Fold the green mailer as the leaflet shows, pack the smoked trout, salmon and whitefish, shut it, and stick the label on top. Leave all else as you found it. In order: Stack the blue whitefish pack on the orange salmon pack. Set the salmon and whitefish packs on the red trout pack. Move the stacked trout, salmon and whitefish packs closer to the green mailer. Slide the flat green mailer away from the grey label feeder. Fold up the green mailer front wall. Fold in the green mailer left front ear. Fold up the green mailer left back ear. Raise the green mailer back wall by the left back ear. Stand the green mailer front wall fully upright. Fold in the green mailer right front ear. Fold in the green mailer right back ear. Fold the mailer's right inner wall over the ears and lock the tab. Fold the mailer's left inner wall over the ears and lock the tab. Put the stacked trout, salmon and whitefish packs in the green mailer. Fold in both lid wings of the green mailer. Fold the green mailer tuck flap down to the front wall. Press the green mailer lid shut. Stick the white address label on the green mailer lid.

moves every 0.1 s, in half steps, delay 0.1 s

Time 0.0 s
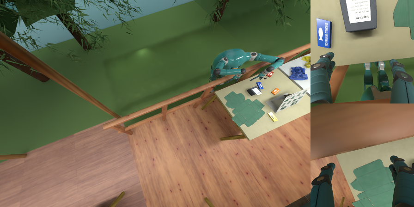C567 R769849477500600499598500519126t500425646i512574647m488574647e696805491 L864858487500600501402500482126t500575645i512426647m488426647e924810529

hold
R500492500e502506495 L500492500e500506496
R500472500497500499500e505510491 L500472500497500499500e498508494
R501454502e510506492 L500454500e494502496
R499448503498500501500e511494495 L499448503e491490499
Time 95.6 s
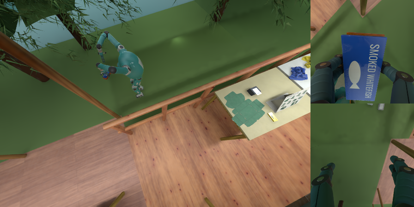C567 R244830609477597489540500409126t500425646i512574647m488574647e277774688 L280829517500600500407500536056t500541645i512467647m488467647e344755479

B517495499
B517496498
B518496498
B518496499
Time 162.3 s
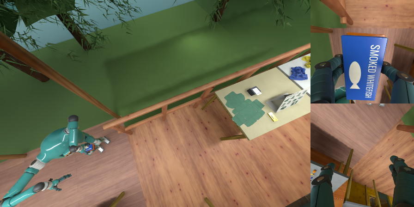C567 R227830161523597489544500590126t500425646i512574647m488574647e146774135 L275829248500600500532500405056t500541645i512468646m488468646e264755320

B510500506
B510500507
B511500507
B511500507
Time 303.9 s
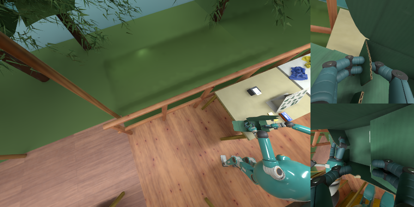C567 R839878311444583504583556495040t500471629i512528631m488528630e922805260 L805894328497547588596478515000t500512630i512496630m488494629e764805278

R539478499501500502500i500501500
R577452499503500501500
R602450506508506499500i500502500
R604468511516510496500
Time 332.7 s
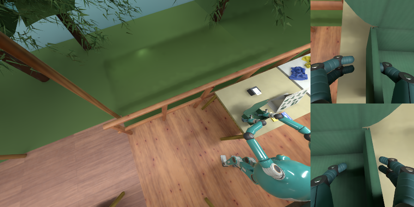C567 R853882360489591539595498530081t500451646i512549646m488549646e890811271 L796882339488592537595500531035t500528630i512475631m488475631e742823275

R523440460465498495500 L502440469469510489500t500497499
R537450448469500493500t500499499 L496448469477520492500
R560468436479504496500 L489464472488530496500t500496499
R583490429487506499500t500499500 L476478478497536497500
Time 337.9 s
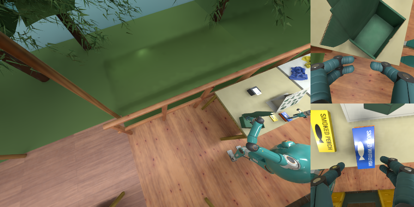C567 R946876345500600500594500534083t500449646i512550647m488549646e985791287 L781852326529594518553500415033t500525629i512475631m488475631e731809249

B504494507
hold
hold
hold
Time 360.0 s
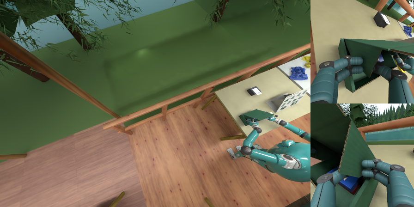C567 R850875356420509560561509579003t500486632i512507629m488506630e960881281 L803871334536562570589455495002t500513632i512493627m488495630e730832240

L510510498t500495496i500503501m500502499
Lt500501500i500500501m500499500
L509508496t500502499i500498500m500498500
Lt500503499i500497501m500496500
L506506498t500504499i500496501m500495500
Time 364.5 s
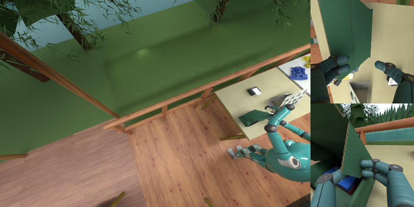C567 R850875356420509560560507579001t500487632i512505630m488506630e960880282 L834839348496599510465490593054t500536634i512465635m488465635e783798292

L510540455500494500500
L511552463
L507556475501498502500
L503562490
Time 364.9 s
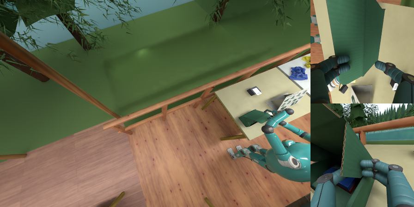C567 R849876356420510560560507579001t500487632i512504629m488506630e960881281 L836848340496599510462489592053t500536634i512466634m488466634e778801291

L499568503i500499501m500498501
L492566516497502499500
Rt500515489m500488492 L487560527490502496500
L485552532479500491500i500499502m500498501
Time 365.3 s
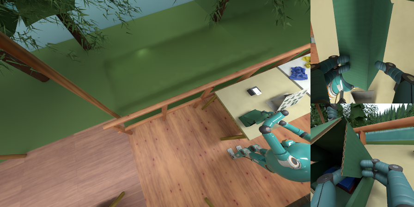C567 R849876356420509560561507579001t500487632i512504630m488506630e959881281 L834862342498600504462495592055t500537634i512465634m488464635e778808292

L487540531474500489500i500499502
L491524521482500492500
Lt500499500m500501500
L499508503i500502500m500502500
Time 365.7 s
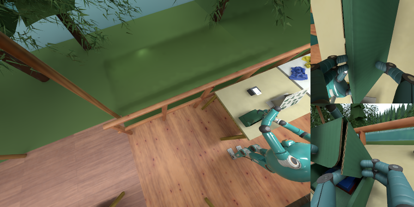C567 R849876356420509560560507579001t500487632i512504630m488506630e959881281 L833865345503600493462507592057t500537634i512463636m488463635e783812293

hold
Rt500512492i500494497m500490494 Lt500499500i500503500m500503500
Rt500504497i500498499m500497498 Lt500499500i500503500
Rt500499500i500501500m500501500e501502497
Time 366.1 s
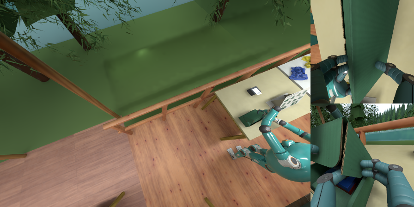C567 R849875356420509560560507579002t500486632i512505630m488506630e960881281 L833865346503600494462507592056t500537633i512463635m488464635e783812293

Rt500498500i500502500m500502500 Li500504500m500503500
Rt500497499i500504500m500504500 Lt500498501
Rt500496499i500505500m500505500
Rt500491499i500512500m500511500
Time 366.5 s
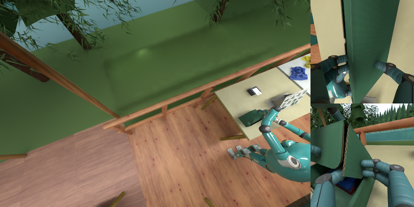C567 R849875356420509559560508580008t500483632i512508630m488509630e959881281 L833865345503600494462507592056t500537634i512464635m488464635e783812293

Rt500494499i500511501 Li500504499m500503499
Rt500498499
Rt500502499 Lm500504499
Rt500502499 Li500505499
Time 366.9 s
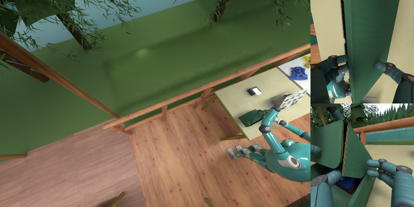C567 R850875356420509559560508580022t500479630i512518631m488518630e959881281 L833865346502600494462506592055t500536634i512464635m488464635e782812293

hold
hold
R500500500e498504496
R501500493500498500500e501504491
R513500458499490498500e525496477
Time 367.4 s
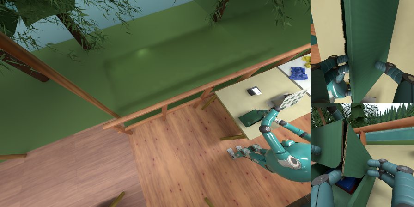C567 R850875356420509559560508580022t500479630i512519631m488519630e959881280 L833865346502600494462506592055t500536634i512464635m488464635e782812293

R529500428497484497500e552484463 Li500505499m500504499
R556496447488488498500e568468466
R581490486480496499500e577444481
R594488513474502500500e585418497
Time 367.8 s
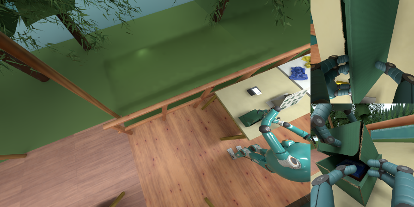C567 R861874346416515552554514583022t500479630i512519631m488519630e973875274 L833865346502600494462506592055t500537634i512465635m488465635e782812293

R591490521474506500500e580408504 Lt500497500
R558494515483504501500e549438504 Lm500503499
R519498505494502500500e516478502
R501500502
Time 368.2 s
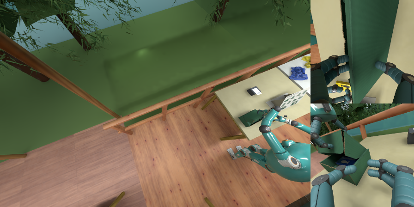C567 R874873348417521552556524579022t500479630i512519631m488519630e984862274 L833865346502600494462506592054t500537634i512465635m488465635e782812293

Li500504499
R499496503499500503500 L500506500500500500500t500497500
R497482503495500515500 L503516492509498505500m500502499
R496468506490500528500 L507526484519496509500
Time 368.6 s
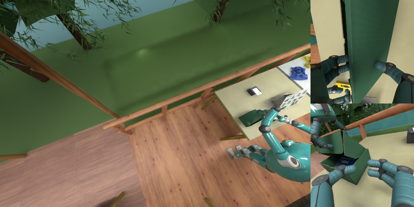C567 R874872348417520552556526579022t500479630i512519631m488519630e984861274 L833865345502600496461505592054t500537634i512465635m488466635e781812293

R494460507486500534500 L509532479524496512500
R493456505486500534500 L509536479526496511500t500496500
R493456505487500536500 L508538482527498513500
R493458505487500536500 L507540484525498514500m500502500
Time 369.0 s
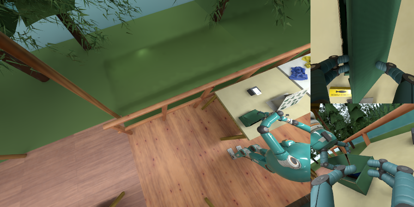C567 R873863350414504551547546576022t500479630i512519631m488519630e984860276 L835871342493599516460483590055t500538634i512465635m488465634e776813291

R494458507487500536500 L507542484525498514500t500495500
R494460507488500533500 L505542487523500510500t500494500
R495476504491500521500 L503528492513500505500i500503499
R498492501 L501514497
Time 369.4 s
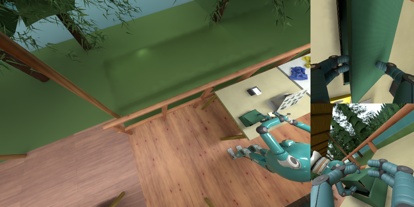C567 R871854351415487551533563571022t500479630i512519631m488519630e983860278 L836878339485593534462463585056t500538634i512465635m488464635e776816291

L500508500498500501500
Lt500493499
L498506501t500492499
R500498500499500503500 Lt500493502i500500505m500499505
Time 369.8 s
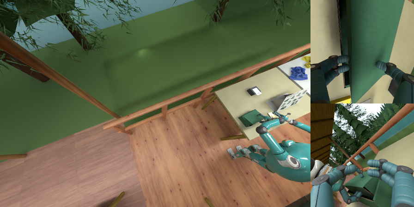C567 R871854351415487551532563570022t500479630i512519631m488519630e983860278 L836879339484592535462461584056t500538634i512464635m488464635e776816291

R502484504495500515500 L499502498492500497500t500503513i500492513m500490513
R504468509490500528500 L500498496486500493500t500505514i500492513m500491513
R511462515486500534500 L500496496484500492500t500507511i500493509m500492509
R515462515487500536500 L500500496484500493500i500493505m500492505
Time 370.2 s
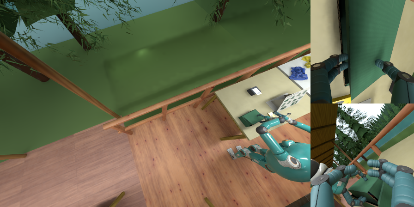C567 R872849352417478552523571567022t500479630i512519631m488519630e983860279 L836877338487595530461467586065t500541647i512459647m488459647e776815291

R519464516487500536500 L502498495485500495500t500515500i500502499m500502499
R519464516487500536500 L502498495484500493500
R518462517487500536500 L500496496484500493500t500512498i500502497m500503497
R516462517487500536500 L501494497484500493500t500501498i500505491m500505491
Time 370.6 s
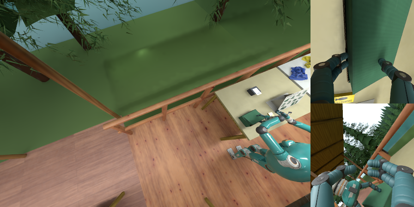C567 R876841355425462555502580559022t500479630i512519631m488519630e982861280 L837876337491598520460479589076t500553648i512461648m488461648e776816291

R512470525484502535500 L503496497484500493500t500496498i500498499m500498499
R507480538481504532500 L503504497484500493500t500494498i500491501m500491501
R494502563475506523500 L501510497484500493500t500494499
R480520584469508515500e427558517 L503516497484500493500t500493499
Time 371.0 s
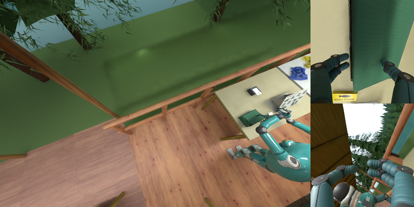C567 R878835364438453563482587546022t500479630i512519631m488519630e974869282 L837876336496600507459492591080t500553645i512455646m488456646e777817291

R472532589467510509500e427546528 L502526495486500493500t500493500
R469534582468510507500e450510547 L502530495489502494500t500493500
R479528554477506503500e478490541 L502526495490502496500t500493500
R494512522e498488520 L502510499495500498500
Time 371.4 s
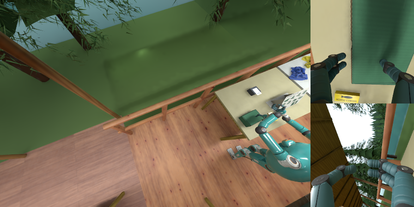C567 R873841380444464574479593529022t500479630i512519631m488519630e963874289 L838880335500600500459500591078t500549645i512454646m488454647e777820291

R502506504e504494505 L501508497
R501502502497500499500e503496501 Lt500495501
hold
R500498500
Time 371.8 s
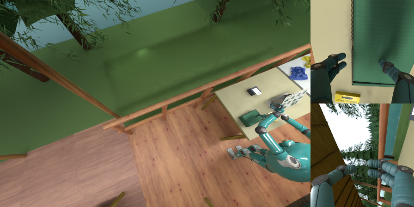C567 R873842382444466576479594527022t500479630i512519631m488519630e963873290 L838880335500600499459501591077t500548645i512454646m488454647e777820291

hold
hold
Rt500496505i500505505m500505505
Rt500483513i500519514m500519514
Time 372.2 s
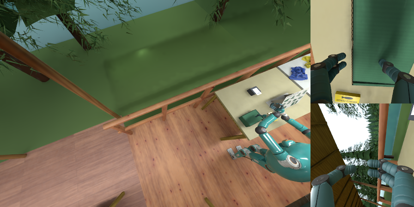C567 R873842382444466576479594527027t500477632i512521634m488521633e963873290 L838880335500600500459500591077t500548645i512454646m488454647e777820291

Rt500462517i500539517m500539517
Rt500455511i500543511m500543512
Rt500463503i500536502m500537503
hold
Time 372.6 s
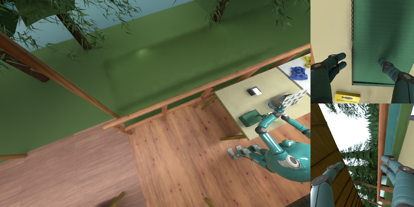C567 R873842381444466576479594527120t500430647i512567648m488568648e963873290 L838880335500600500459500591077t500548645i512454646m488454647e777820291

Rt500491498i500510498
hold
R499502503t500502500i500498500m500499500 L499506498t500493500i500503499m500503499
R488514529489504500500t500511500i500488500m500490500 L492486497500508500500t500490493i500511488m500511488
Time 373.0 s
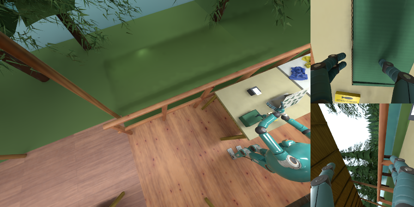C567 R872842382444466576479594527126t500426646i512573646m488573647e963873290 L838880335500600500459500591077t500548645i512454646m488454646e777820291

R474530563474510500500t500512500i500488500m500489500 L483462496502518499500t500487487i500512486m500512486
R465540579466514497500t500511499i500489499m500490499 L474456500506528498500t500489485i500512486m500511486
R467546578464514496500t500507499i500489500m500491499 L466476501506534498500t500491490i500509493m500509493
R473544572463514494500t500506500i500488500m500490500 L462490503504536498500i500504497m500504497
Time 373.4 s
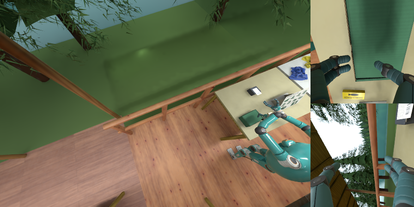C567 R866850397451484585482598508101t500440646i512558646m488559647e958864304 L833873335502600503477498597045t500532631i512470631m488469631e772816289

R476540564463516489500t500505500i500487500m500489500 L460492503504536500500i500503499m500504499
R480538556464516487500t500506500i500488500m500488500 L462492503506536500500t500499500i500501500m500501500
R483538548466514486500t500507500i500488500m500489500 L462492503506536498500t500505506i500504499m500504499
R487536542468514485500t500508500i500488500m500489500 L460492503504536498500t500502502i500501500m500501500
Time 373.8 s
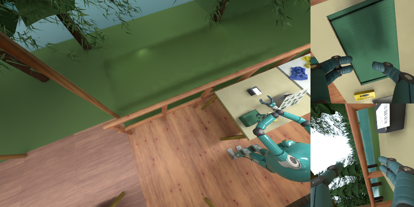C567 R862858409460510591490598485080t500447646i512543647m488546647e950852316 L825872336504600506503494600040t500530631i512473630m488473630e764815285

R491532536467514483500t500509500i500488500m500488500 L460492503504536498500t500498499
R496528528466514481500t500509500i500488500m500488500 L463494504506536498500
R498524520466512481500t500509500i500488500m500488500 L463492504506536498500
R501520513468512481500t500509500i500495500m500488500 L462492503504536498500
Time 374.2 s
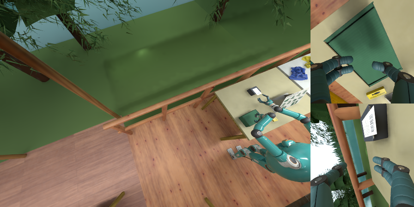C567 R861865416472536589499593463056t500457646i512529647m488533647e942843324 L816870336507599508530490595038t500529630i512473630m488474630e758815281

R504516509468512481500t500511500i500495500m500495500 L460492503504536498500
R506514504468510481500t500512500i500497500m500494500 L462494503506536498500
R507512501469510482500t500512500 L462492503506536500500
R504508500478508488500t500504499i500496499m500494499 L460492503506536500500
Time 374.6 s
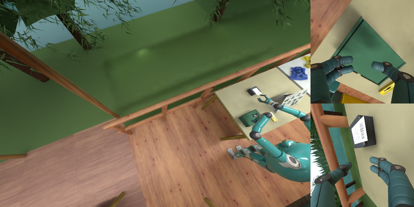C567 R863868417486558580508581443037t500470646i512524647m488525647e934835328 L808868337511599509554487583038t500528630i512473630m488474630e752814276

Rt500502500i500499500m500499500 L460492503506536498500
Rt500504499i500498499m500497499 L462492503504536498500
Rt500511497i500494498m500493498 L463492504504536498500
Rt500501500i500501500m500501500 L463492504506536498500
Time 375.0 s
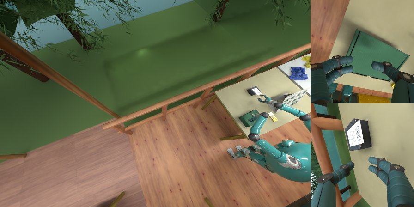C567 R863869417489562578509579439028t500476645i512521646m488521646e932834329 L800866338515599509574483566038t500528630i512473630m488474630e748814272

Rt500499501i500502501 L460492503506536498500
L460492503506536500500
L462494503504536500500
L475496502504524498500
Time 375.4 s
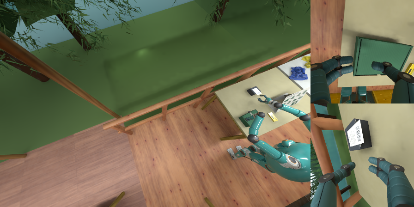C567 R863869417489562578509579439030t500475645i512523646m488523646e932834329 L792865339518598509588480543038t500528630i512473630m488474630e745814269

L490498502502510499500
hold
hold
R520522518513500501500t500503500i500498500m500498500
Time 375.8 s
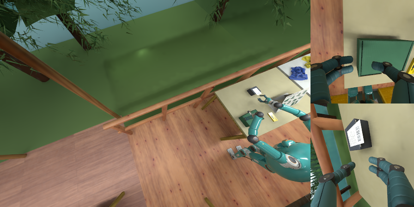C567 R863869417489562578509579439031t500475646i512523646m488523646e932834329 L791864339519598509590479539038t500528630i512473630m488474630e744814268

R540542533529500503500
R553554539535500505500t500508498i500494499m500494499
R549546540535498507500t500503500i500498500m500498500
R538540545528498506500t500499500i500500501m500500501
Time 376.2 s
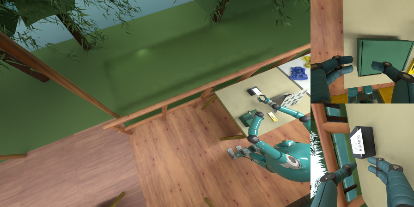C567 R873877425487542590506591458021t500481645i512519646m488519646e938843324 L791864339519598509590479539038t500528630i512473630m488474630e744814268

R525534550520498502500t500497501i500502501m500502501
R514522550513500501500m500501500
R507514544509500501500
R502504527
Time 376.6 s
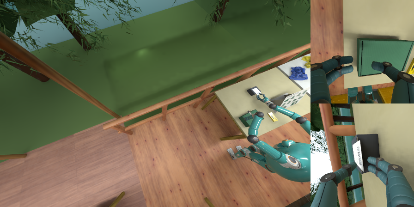C567 R876883435485532594505595469025t500478645i512521647m488521647e932848324 L791864339519598509590479539038t500528630i512473630m488474630e744814268

R502502510
hold
hold
Rt500504500i500495500m500496500
Rt500505500i500494500m500495500
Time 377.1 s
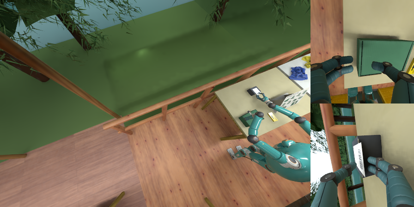C567 R876883437485531594505595469022t500480646i512519647m488519646e931848324 L791864339519598509590479539038t500528630i512473630m488474630e744814268

Rt500505500i500494500
Rt500505500i500494500m500495500
Rt500505500i500494500m500495500
Rt500505500i500494499m500495500
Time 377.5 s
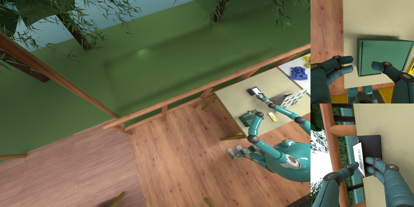C567 R877883436485531594505595469011t500485646i512513647m488514647e931848324 L791864339519598509590479539038t500528630i512473630m488474630e744814268

Rt500505500i500494499m500495500
Rt500505500i500494500m500495500
Rt500505500i500495500m500495500
Rt500505500i500496500m500495500
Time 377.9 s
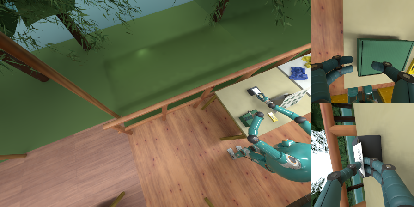C567 R877883436485531594505595469000t500490646i512507647m488509647e931848324 L791864339519598509590479539038t500528630i512473630m488474630e744814268

Rt500501499i500499499m500499499
Rt500504498i500496498m500498499
Rt500507496i500493497m500497498
Rt500509496i500492497m500496498
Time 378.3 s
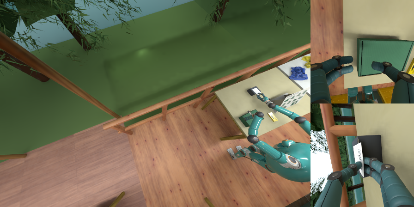C567 R877883437485531594505595469000t500491645i512507647m488506646e931848324 L791864339519598509590479539038t500528630i512473630m488474630e744814268

R497498497t500508496m500496498
R483486490
R468472481
R448460469498498501500
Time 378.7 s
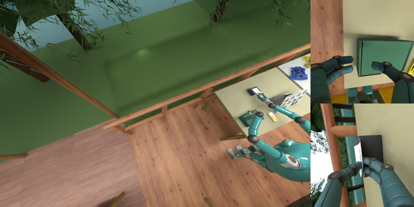C567 R874880435486531594505595469000t500493645i512504646m488504645e931847324 L791865339519598508590479539038t500528630i512473630m488474630e744814268

R444452465494500500500m500497499
R441442462481500497500t500504499i500499500m500499500
R435436453470500495500
R431430448465500495500i500498499m500498499e466446523
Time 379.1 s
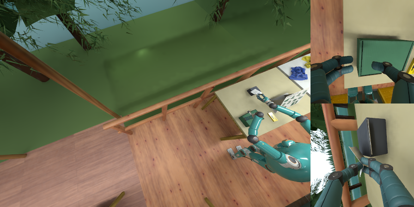C567 R860867425487545588507589455000t500494645i512504646m488505645e929839328 L791864339519598509590479539038t500528630i512473630m488474630e744814268

R431434442465500493500t500505498i500497498m500497498
R433440432467498494500i500496498m500496498
R440446423472498496500m500497499
R455468411480498498500m500496499
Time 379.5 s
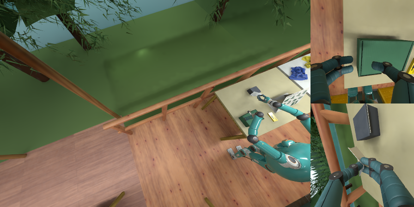C567 R848856412488563577510578438000t500494645i512504646m488504645e921830331 L791864339519598509590479539038t500528630i512473630m488474630e744814268

R463482400486496497500t500505497
R468490396490496497500
R470490396491496499500
R469494394493498499500
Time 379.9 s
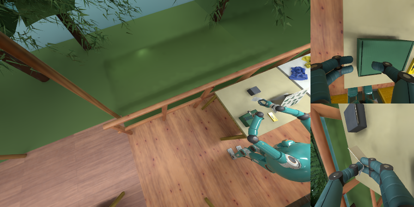C567 R840853390486569571513572432000t500494644i512504646m488504645e920829331 L791864339519598508590479539038t500528630i512473630m488474630e744815268

R471496393494498496500
R471498393498496494500
R469500394503494492500t500505498
R469504394507496491500m500496498
